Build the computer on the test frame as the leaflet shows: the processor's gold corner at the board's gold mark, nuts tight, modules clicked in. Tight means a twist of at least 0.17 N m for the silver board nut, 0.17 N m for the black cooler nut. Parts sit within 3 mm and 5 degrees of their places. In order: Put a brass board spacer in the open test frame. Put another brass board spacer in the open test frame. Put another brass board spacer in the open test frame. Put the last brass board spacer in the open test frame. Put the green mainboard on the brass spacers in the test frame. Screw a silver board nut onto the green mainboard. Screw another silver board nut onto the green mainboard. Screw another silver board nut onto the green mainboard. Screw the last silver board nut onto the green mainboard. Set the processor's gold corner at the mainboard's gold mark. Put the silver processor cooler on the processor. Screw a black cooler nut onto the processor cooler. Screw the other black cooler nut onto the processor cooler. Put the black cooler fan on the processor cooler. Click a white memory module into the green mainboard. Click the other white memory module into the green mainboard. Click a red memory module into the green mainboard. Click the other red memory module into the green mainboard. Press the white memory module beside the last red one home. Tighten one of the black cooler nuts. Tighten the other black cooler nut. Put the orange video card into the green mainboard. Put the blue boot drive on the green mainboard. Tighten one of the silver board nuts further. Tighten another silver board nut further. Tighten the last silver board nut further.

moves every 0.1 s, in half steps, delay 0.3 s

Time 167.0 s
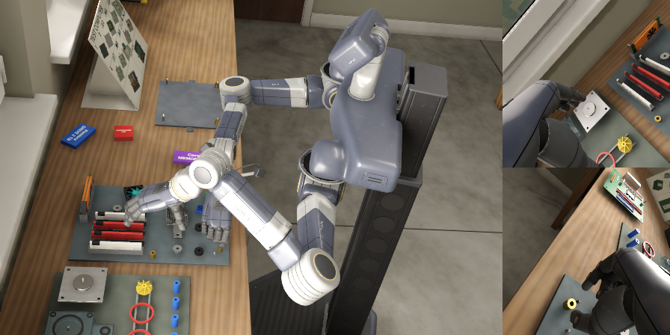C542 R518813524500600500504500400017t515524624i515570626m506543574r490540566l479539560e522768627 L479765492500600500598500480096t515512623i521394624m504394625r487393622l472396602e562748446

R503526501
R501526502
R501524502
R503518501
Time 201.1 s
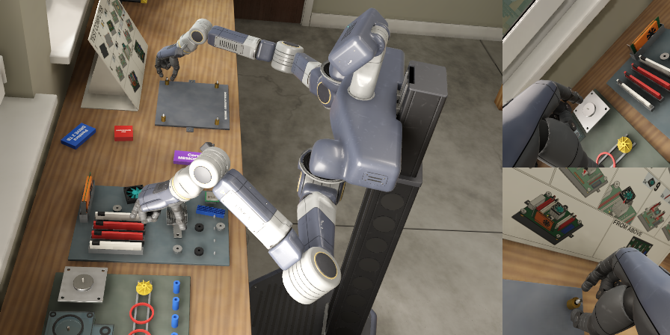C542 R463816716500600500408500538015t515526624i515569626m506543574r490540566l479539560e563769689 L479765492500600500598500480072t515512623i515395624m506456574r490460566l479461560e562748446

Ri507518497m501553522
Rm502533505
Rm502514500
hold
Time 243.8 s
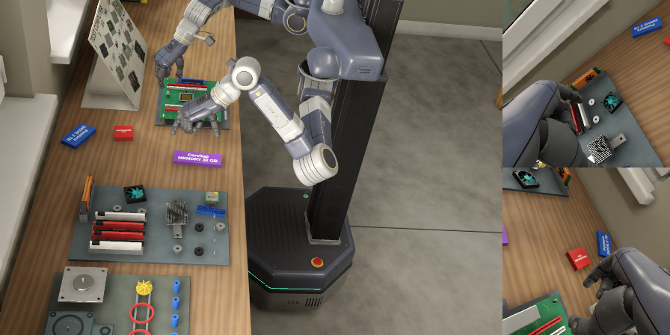C542 R468791661500600500424500435023t515521625i515574626m506543575r490540566l478539560e502753752 L495764573499600499600501506072t515513623i515394623m506457574r490460566l479461559e575764551

Rt500499501i499505501m500500502r500500501l500500501
R502500503t500504500i500496499m500500501r500499500
Rt499496501i499506501r500500501
Ri499504501 L501498502
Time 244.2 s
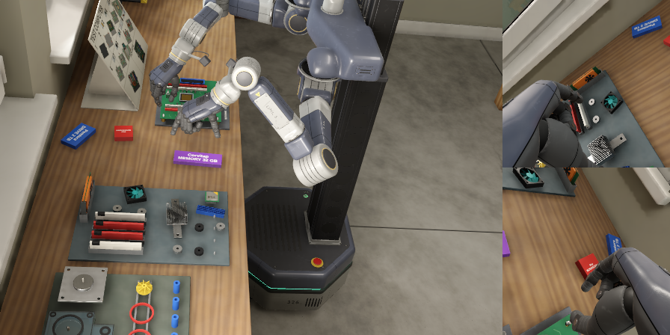C542 R466800654500600500424500435014t516525623i516566625m506543573r490540565l479539559e501757749 L495764573500600499600501506072t515513623i515394623m506457574r490460566l479461559e575764551

hold
hold
R501498504
hold
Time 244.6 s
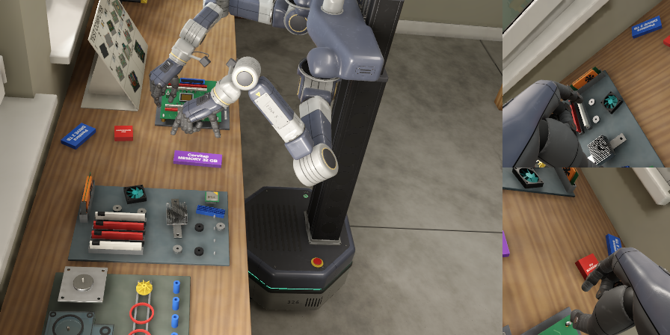C542 R466800654500600500424500435018t515523624i515570625m506543574r490540566l479539559e501757749 L495764573500600499600501506072t515513623i515394623m506457574r490460566l479461559e575764551

hold
hold
hold
hold
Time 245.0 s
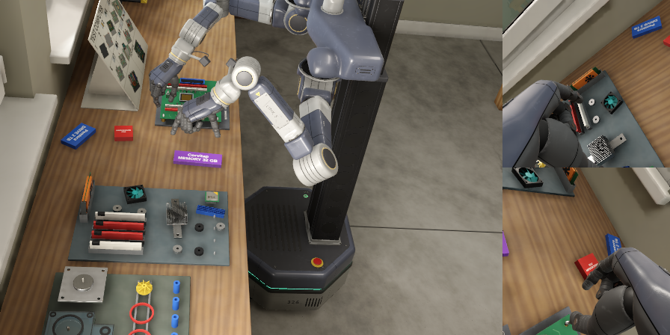C542 R466800655500600500424500435019t515523624i515571626m506543574r490540566l479539559e501757749 L495764573500600499600501506072t515513623i515394623m506457574r490460566l479461559e575764551

B499503498
B498510495
B497518492
B495525489
B494532485
R503498498 B493538482
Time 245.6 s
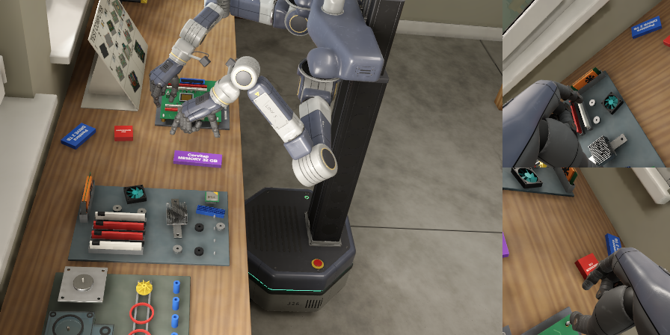C542 R467800653500600499423500436019t515523624i515571626m506543574r490540566l479539559e503757746 L494764572500600499600501505072t515513623i515394623m506457574r490460566l479461559e574764547

B492544480
B490549477
B490554475
B490557473
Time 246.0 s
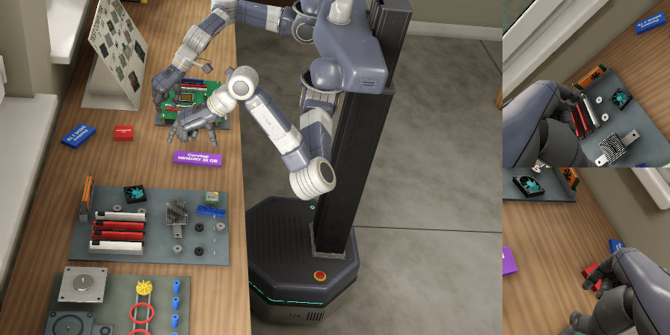C542 R470800643500600500420500441019t515523624i515571626m506543574r490540566l479539559e511757735 L493764560499600499600501499072t515513623i515394623m506457574r490460566l479461559e571764532

B489561471
B488563470
B489565470
B489565470
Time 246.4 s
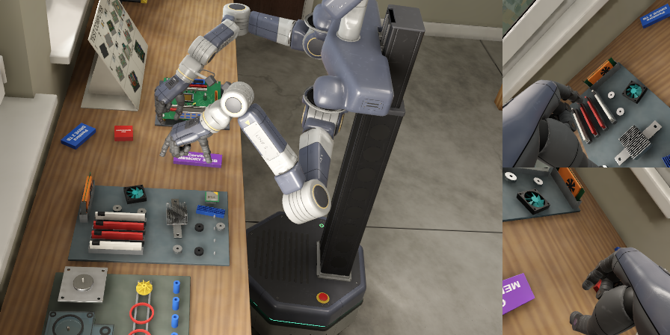C542 R473800629500600500415500448019t515523624i515571626m506543574r490540566l479539559e522757717 L489764544499600499600501491072t515513623i515394623m506457574r490460566l479461559e565764509

B488565469
B488564470
B489562471
B490559472
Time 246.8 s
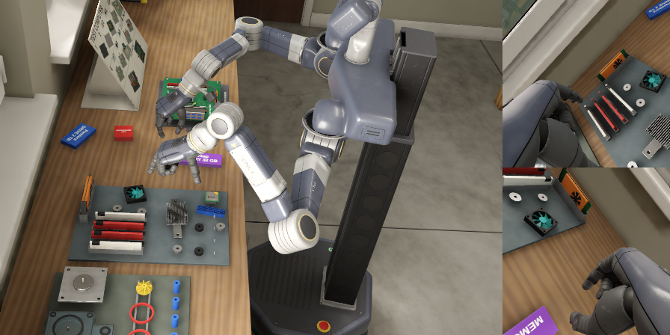C542 R475800611500600500410500456019t515523624i515571626m506543574r490540566l479539559e532757694 L483764525499600500598500482072t515513623i515394623m506457574r490460566l479461559e555764484

B490555474
B490551476
B491546478
B493540481
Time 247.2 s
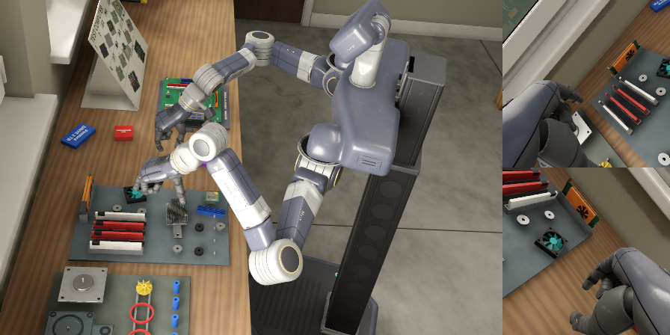C542 R475800596500600500407500464019t515523624i515571626m506543574r490540566l479539559e540757674 L476764509499600500596501473072t515513623i515394623m506457574r490460566l479461559e544764462

B494534484
B495527487
B496520491
B497513494
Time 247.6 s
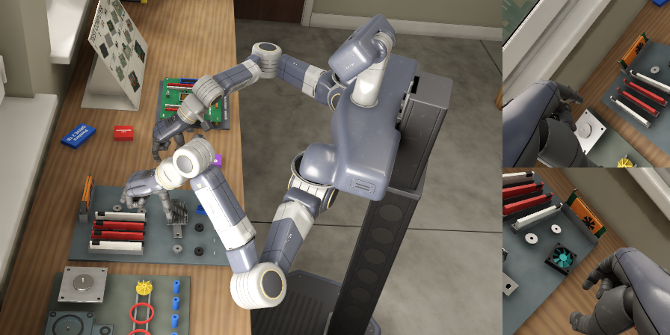C542 R475800585500600500405500470019t515523624i515571626m506543574r490540566l479539559e544757659 L470764499499600500594501467072t515513623i515394623m506457574r490460566l479461559e535764447

B498506497
hold
hold
hold
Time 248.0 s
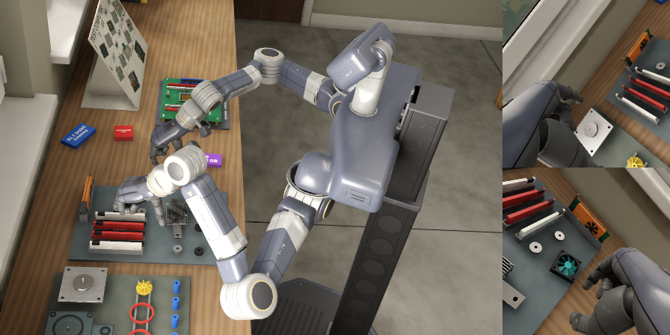C542 R475800581500600500404500472019t515523624i515571626m506543574r490540566l479539559e545757654 L468764495499600500594501465072t515513623i515394623m506457574r490460566l479461559e532763442

hold
hold
hold
hold
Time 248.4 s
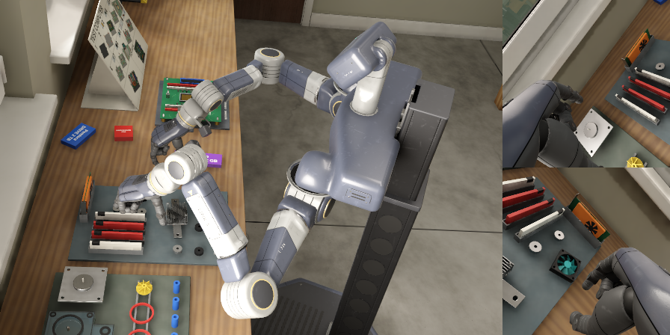C542 R475800582500600500404500472019t515523624i515571626m506543574r490540566l479539559e545757654 L468764496499600500594500465072t515513623i515394623m506457574r490460566l479461559e532764442

hold
hold
hold
hold
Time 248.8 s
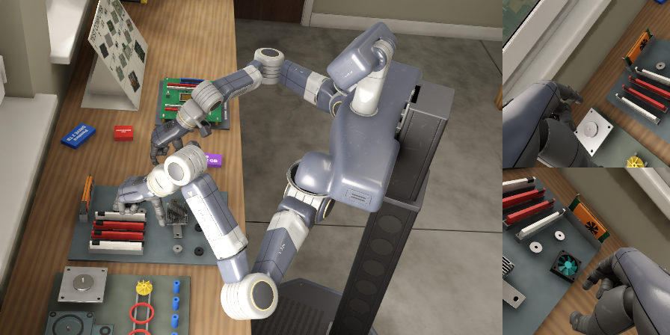C542 R475800581500600500404500472019t515523624i515571626m506543574r490540566l479539559e545757654 L468764495499600500594501465072t515513623i515394623m506457574r490460566l479461559e532764442

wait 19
R494488480
R484478458
R472482437
R467494421500498500500e455490426
R466506417e458494420
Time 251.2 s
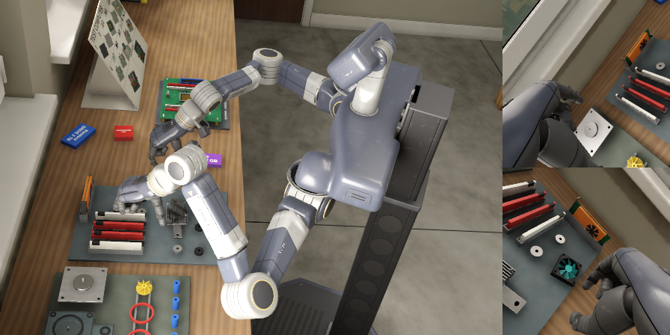C542 R473798577500600500404500472019t515523624i515571626m506543574r490540566l479539559e542756650 L468764496499600500594501465072t515513623i515394623m506457574r490460566l479461559e532764442

R465516420e464504418
R472538432e475516430
R478558450499498503500e485524450
R489562473
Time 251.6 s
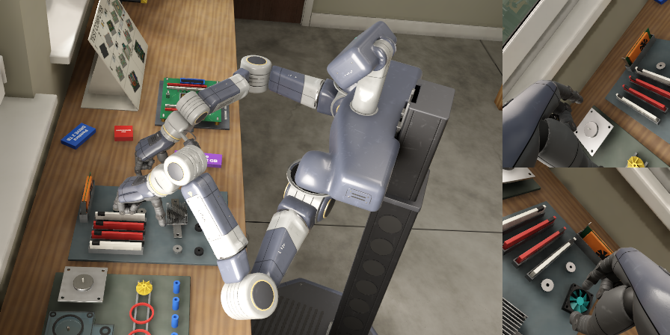C542 R464799559501600500404501471019t515523624i515571626m506543574r490540566l479539559e533755632 L468764495499600500594501465072t515513623i515394623m506457574r490460566l479461559e533764442

R499552491
R502530499
hold
R503498501500500500500
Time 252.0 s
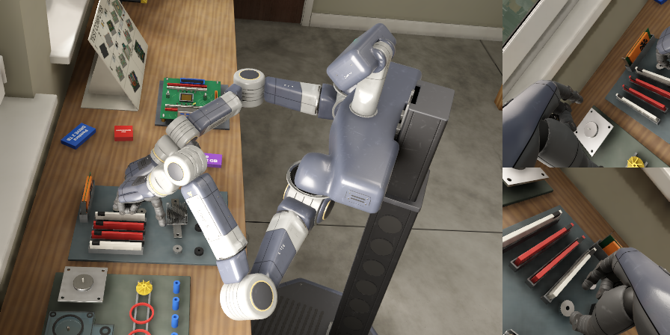C542 R461811551500600500405500470019t515523624i515571626m506543574r490540566l479539559e531761625 L468764495499600500594501465072t515513623i515394623m506457574r490460566l479461559e532764442

hold
hold
hold
hold
hold
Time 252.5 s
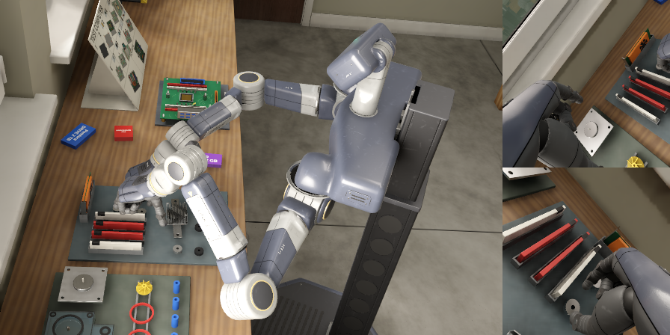C542 R461813551500600500405500470019t515523624i515571626m506543574r490540566l479539559e531762625 L468764495499600500594501465072t515513623i515394623m506457574r490460566l479461559e532764442

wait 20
R503508505
R504520509
R504526509
R502528506
R502526503
R503520501
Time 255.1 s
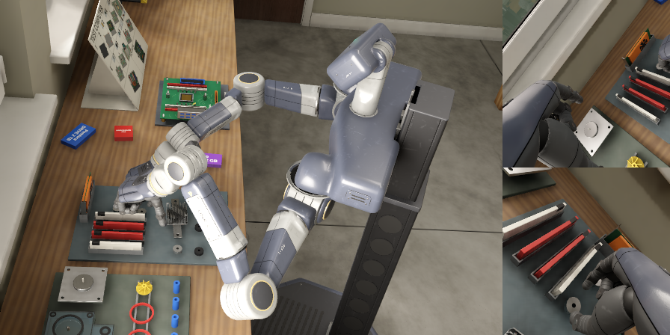C542 R461816552500600500405500470019t515523624i515571626m506543574r490540566l479539559e532764626 L468764495499600500594501465072t515513623i515394623m506457574r490460566l479461559e532764442

R503510501
hold
hold
hold
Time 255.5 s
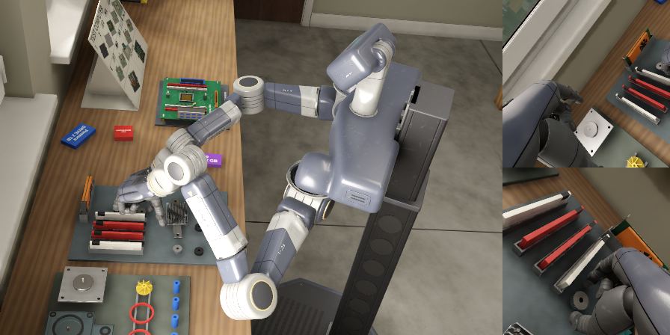C542 R461821553500600500405500470019t515523624i515571626m506543574r490540566l479539559e532766626 L468764495499600500594501465072t515513623i515394623m506457574r490460566l479461559e532764442

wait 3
Ri500500499
Rt500505500i500494500
hold
Rt500505500i500496500
Rt500504500i500493500m500500501
Rt500504500i501494500
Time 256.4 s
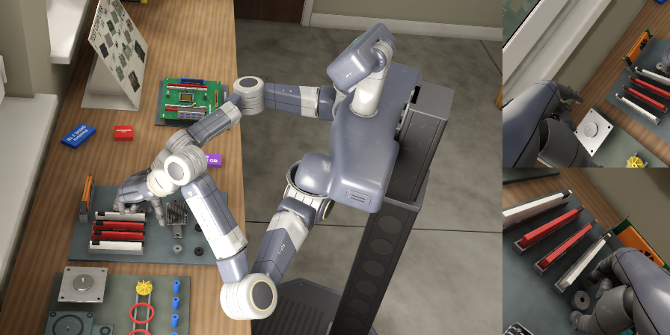C542 R461821553500600500405500470015t515526624i515568626m506543574r490540566l479539559e532766626 L468764495499600500594501465072t515513623i515394623m506457574r490460566l479461559e532764442

Rt500504500i501494500
Rt500501500i501496499
Rt500506498i501492497m500500498r500500499l500500499
Rt501510497i502488496m500500497r500500497l500500497
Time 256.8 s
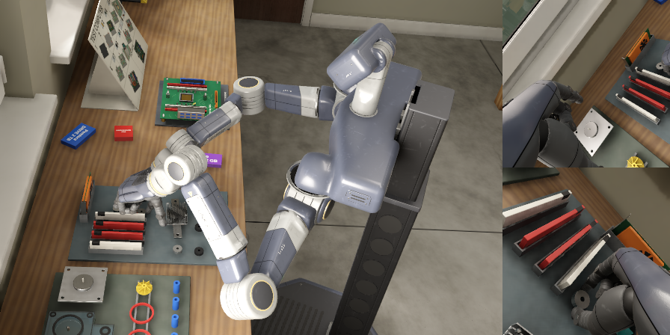C542 R461821553500600500405500470010t515529625i515564626m506543574r490540566l479539559e532766626 L468764495499600500594501465072t515513623i515394623m506457574r490460566l479461559e532764442

Rt501512496l501500497
Rt501512497i501489497m500500497r500500497
Rm500500497r500500497l501501498
Rm500500497l500500498
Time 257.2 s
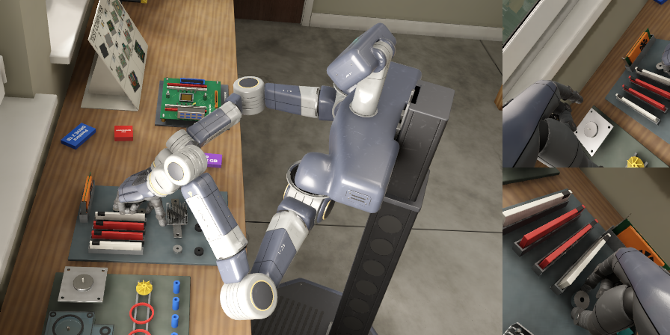C542 R461821553500600500405500470009t515529624i516562625m506543572r490540564l479539557e532766626 L468764495499600500594501465072t515513623i515394623m506457574r490460566l479461559e532764442

Rm500500497r500500497l500500498
Rm500500497r500500497l500500498
hold
Rm500500497r500501497l500501498
hold
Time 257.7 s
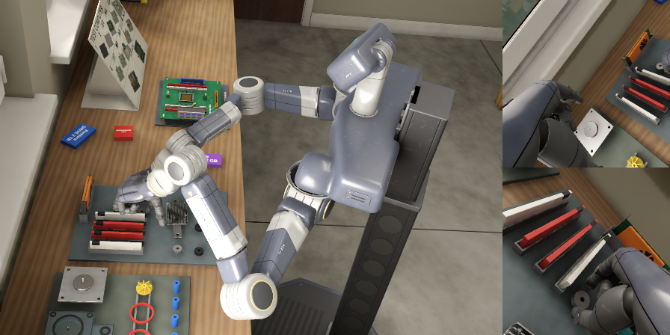C542 R461821553500600500405500470009t515529624i515562626m506544568r490540560l479540555e532766626 L468764495499600500594501465072t515513623i515394623m506457574r490460566l479461559e532764442

Rm500500497l500501498
hold
Rm500501498r499501499l500501499
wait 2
Rr500502499
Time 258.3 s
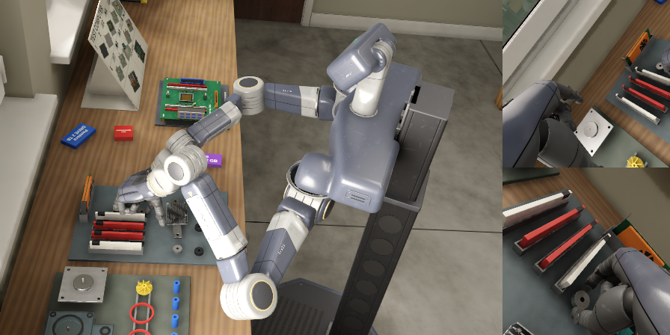C542 R461821553500600500405500470009t515529624i515562626m507545563r490542556l478542551e532766626 L468764495499600500594501465072t515513623i515394623m506457574r490460566l479461559e532764442

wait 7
R502468503500502500500e498480501
R505436511500504500500e497462509
R511420531500508500500
R517424554500510500500
R522438577500510500500
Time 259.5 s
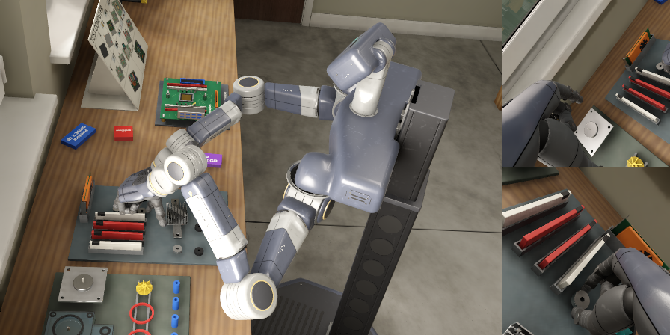C542 R461816553500600500404500471009t515529624i515562626m507545563r490543556l478542551e532762627 L468764495499600500594500465072t515513623i515394623m506457574r490460566l479461559e532764442

R528460592500512500500e532484573
R530478598500512500500e537488576
R531490600500510500500e545496574
R529498601499512498500e551506572
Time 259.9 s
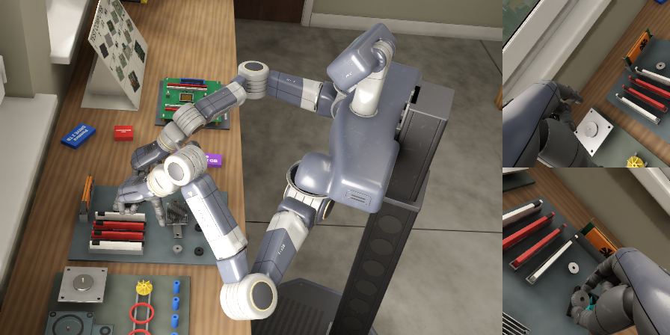C542 R465802567500600500402500478009t515529624i515562626m507545563r490543556l478542551e537757640 L468764495499600500594501465072t515513623i515394623m506457574r490460566l479461559e533763442

R529496601500512500500e551500565
R532502601502510499500e556506561
R529496601502510499500e559506556
R529498601500512500500e564508553
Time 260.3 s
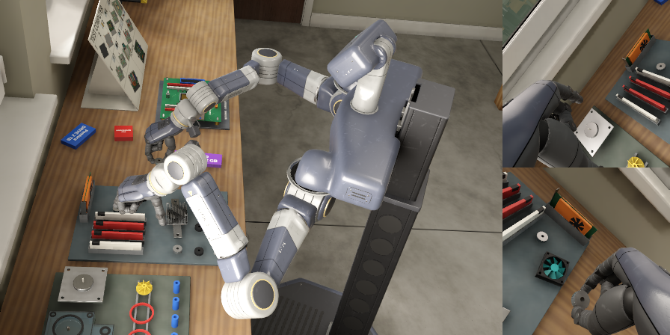C542 R471800589500600499401499488009t515529624i515562626m507545563r490543556l478542551e548757657 L468764495499600500594500465072t515513623i515394623m506457574r490460566l479461559e532764442

R532502601500512500500e566510548
R529500601499510498500e568508544
R529500601499510498500e565506536
R529498601500512500500e564502531
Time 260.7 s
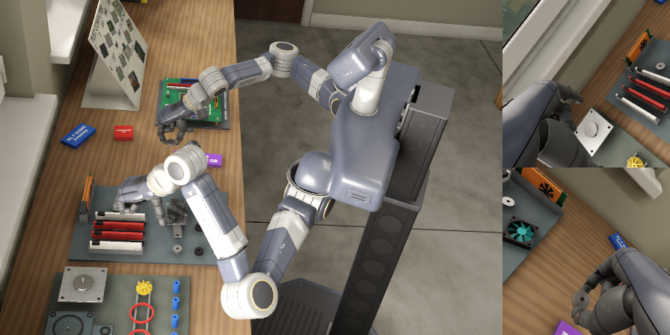C542 R478800612499600500400499496009t515529624i515562626m507545563r490543556l478542551e563758669 L468764495499600500594501465072t515513623i515394623m506457574r490460566l479461559e533764442

R529498601500512500500e564502527
R529498601502512499500e563506523
R529500601502512499500e560508518
R529500601500512500500e558506514
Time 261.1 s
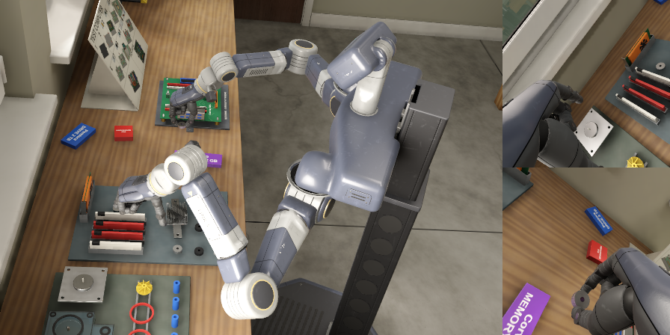C542 R484800634500600499400500505009t515529624i515562626m507545563r490543556l478542551e578759677 L468764496499600500594501465072t515513623i515394623m506457574r490460566l479461559e532764442

R529500601500510500500e553506510
R531500600500510500500e548508507
R531498600500512500500e542504505
R529498601502512499500e534502504
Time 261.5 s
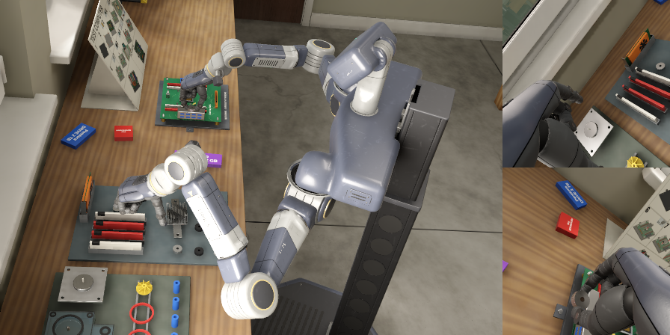C542 R490800657500600499401500514009t515529624i515562626m507545563r490543556l478542551e591761680 L468764496499600500594501465072t515513623i515394623m506457574r490460566l479461559e532764442

R529498601502512499500e530504502
R529500601501512502500e524504501
R529500601501512502500e522504500
R531498600500512500500e514500500
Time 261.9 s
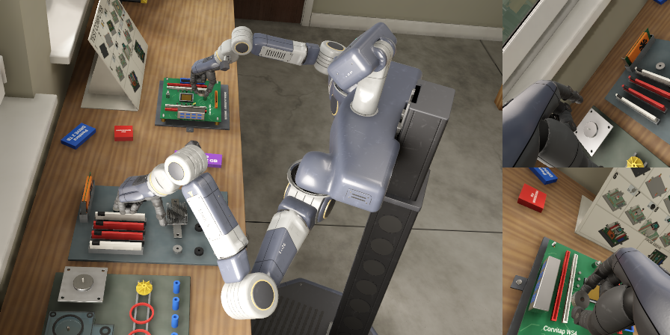C542 R496800680501600500403501522009t515529624i515562626m507545563r490543556l478542551e600762681 L468764496499600500594501465072t515513623i515394623m506457574r490460566l479461559e532764442

R530500598500510500500e507500500
R527508595500510500500e500502500
R525518587503510501500e493508500
R516532557503508501500e496516498
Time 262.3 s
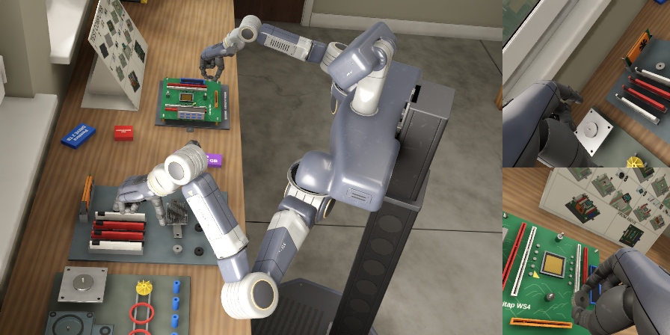C542 R503800702500600499405500531009t515529624i515562626m507545563r490543556l478542551e604762681 L468764496499600500594501465072t515513623i515394623m506457574r490460566l479461559e532764442

R509542525500506500500e498520497
R504528507
R502508499
R501500497
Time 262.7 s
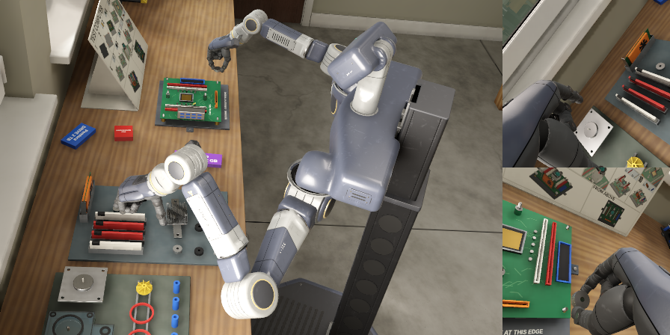C542 R507806718500600500407500537009t515529624i515562626m507545563r490543556l478542551e603765681 L468764496499600500594501465072t515513623i515394623m506457574r490460566l479461559e532764442

hold
hold
hold
R501496497
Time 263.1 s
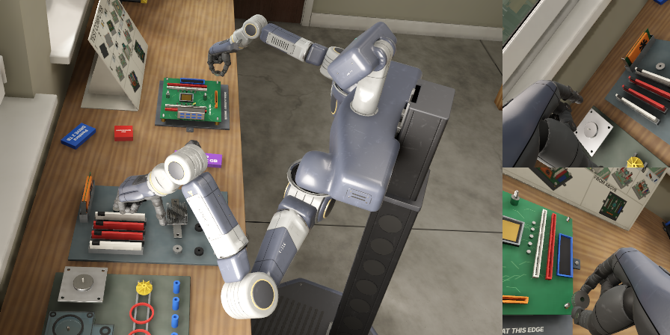C542 R507809719500600500407500538009t515529624i515562626m507545563r490543556l478542551e603766681 L468764496499600500594501465072t515513623i515394623m506457574r490460566l479461559e532764442

hold
R501498497
hold
hold
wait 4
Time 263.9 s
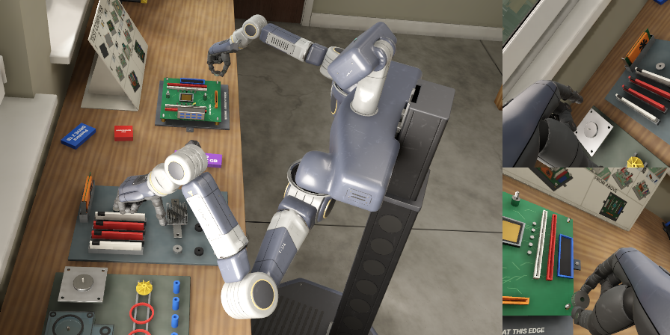C542 R507809718500600500407500538009t515529624i515562626m507545563r490543556l478542551e603766681 L468764496499600500594501465072t515513623i515394623m506457574r490460566l479461559e532764442

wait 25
R502500499
R504506499503500501500
R504510499
R504510499503500501500
R503510498503500501500
R503510498503500501500
R502510499
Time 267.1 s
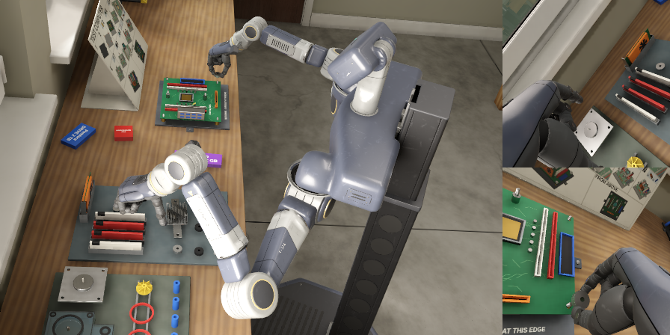C542 R508811719500600501407499538009t515529624i515562626m507545563r490543556l478542551e604767680 L468764496499600500594501465072t515513623i515394623m506457574r490460566l479461559e532764442

R502510499
R502510499
R502510499
R502510499
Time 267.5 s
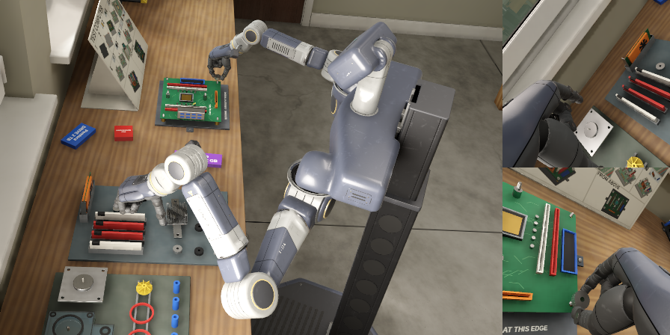C542 R508813718500600503407499538009t515529624i515562626m507545563r490543556l478542551e605769680 L468764496499600500594501465072t515513623i515394623m506457574r490460566l479461559e532764442

R502508499
R502506499
R502504499
hold
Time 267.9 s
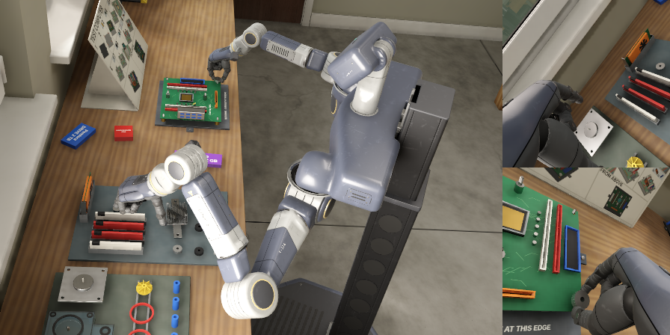C542 R508816718500600503407499538009t516529624i515562626m507545563r490543556l478542551e605770680 L468764496499600500594501465072t515513623i515394623m506457574r490460566l479461559e532764442

hold
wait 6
R500500500497500499500i502490497
R499498498494500499500t500505499i501495499
R499500498t500499500i500501500
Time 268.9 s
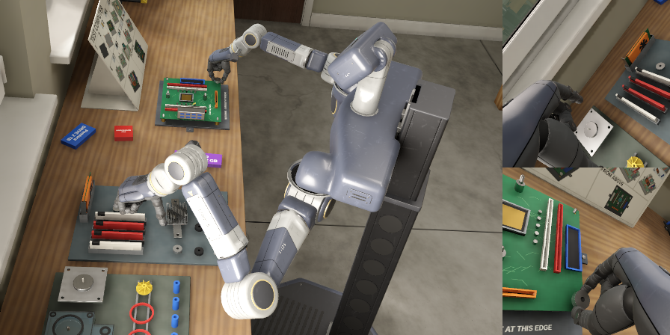C542 R508816718500600503407499538009t516529624i515562626m507545563r490543556l478542551e605771680 L468764496499600500594501465072t515513623i515394623m506457574r490460566l479461559e532764442

R501502494t500498500i499502500
R505502472t500498500i499503500e514498500
R514500459t501498500i500503500
R531496506t500499500
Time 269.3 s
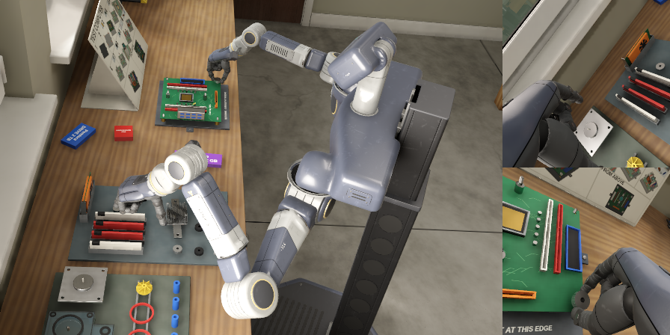C542 R507816718500600500407500538012t515527624i515564626m507545563r490543556l478542551e604770680 L468764496499600500594501465072t515513623i515394623m506457574r490460566l479461559e532764442

R534498562
R502500575500502500500
R463502542i499492499
R444498477i500499499m500499505r500499502l500500502e453486502
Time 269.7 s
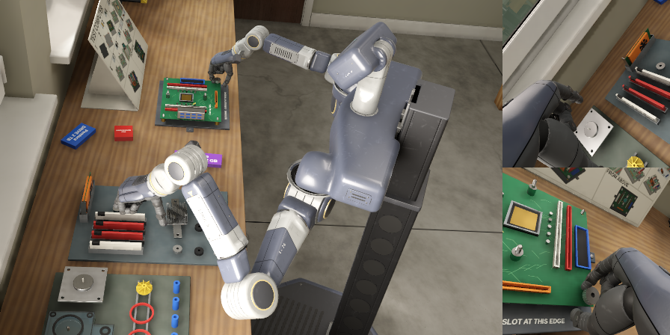C542 R511816718500600500407500537018t515526624i516574627m507545563r490543556l478542551e607771679 L468764495499600500594501465072t515513623i515394623m506457574r490460566l479461559e533764442

R458496430m500499506r500498506l500499504e489490502
R502496427i500501500m500498505r500498504l500499503
R537496451t513508500m500499503l500499502
R557498520m500500502r500500502l500500502
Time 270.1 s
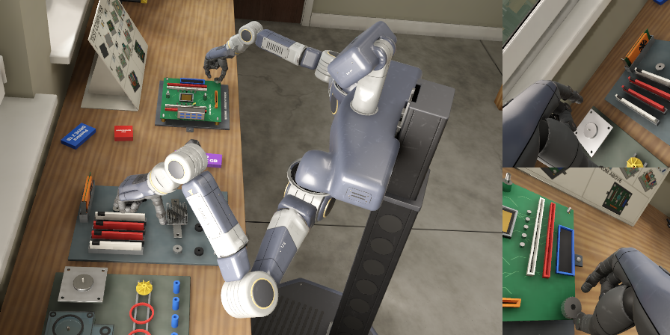C542 R504817719501600500408501539021t504519624i515567625m507543567r490542558l478541553e600769680 L468764497499600499594500465072t515513623i515394623m506457574r490460566l479461559e532764443

R544500569t501502500m500500502r500501503l500500502
R503502573t499500500m500501504e465488505
R462502540i500493498r500500502l500500502
R443498476i500498499m500500502
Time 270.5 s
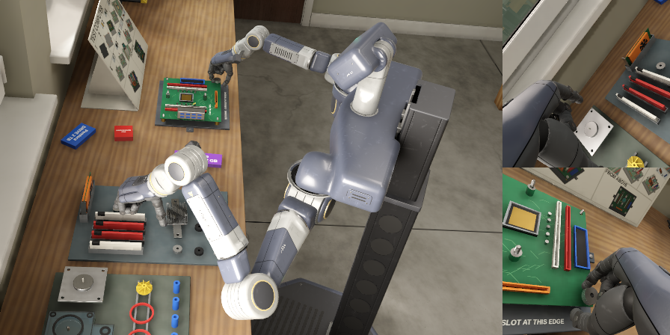C542 R511816719499600500407499537016t516527624i515573626m507543570r490541562l478541556e607771679 L468764495499600500594501465072t515513623i515394623m506457574r490460566l479461559e533764442

R457496428m499500502r500499501
R503496426r500499501e530500502
R539496450t514508501r500499501l501499501
R557498520t506506500r500499502l501498502
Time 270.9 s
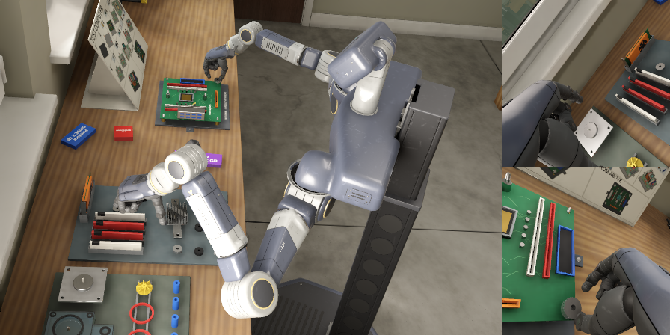C542 R504817719501600500408500539021t503519624i515567625m507543573r490541564l478541558e600769680 L468764496499600499594500465072t515513623i515394623m506457574r490460566l479461559e532764443

R544500569t501502500m500501500l501499501
R503502573t499500500i499498500
R462502540i500493500
R444498475i500498500l500500501e453488502
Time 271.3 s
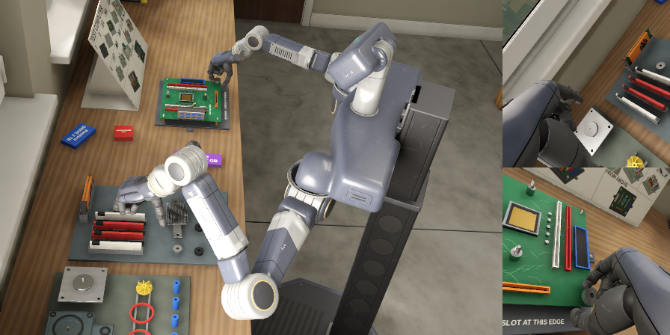C542 R511816719499600500407499537016t516527625i515573626m506543574r490540566l478539559e607771679 L468764495499600500594501465072t515513623i515394623m506457574r490460566l479461559e533764442

R458496427i500499500e489490502
R503496426e530500502
R539496450t514508500e552508499
R556498518e542506498
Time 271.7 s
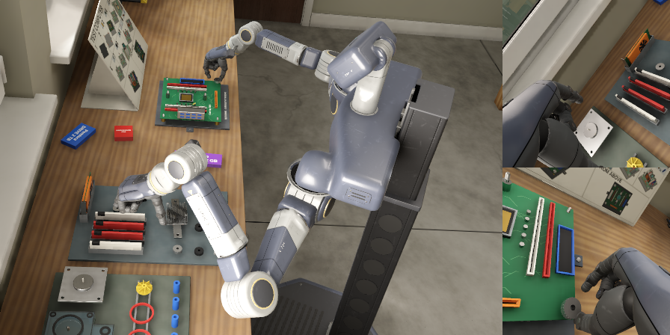C542 R504817719501600500408500539021t503519624i515567626m506544574r490540566l479539560e600769680 L468764496499600499594500465072t515513623i515394623m506457574r490460566l479461559e532764443

R545500566t501502500e509504499
R503502573t499500500e465496502
R462502540i500493499e435492503
R444498475i500498500e455492501
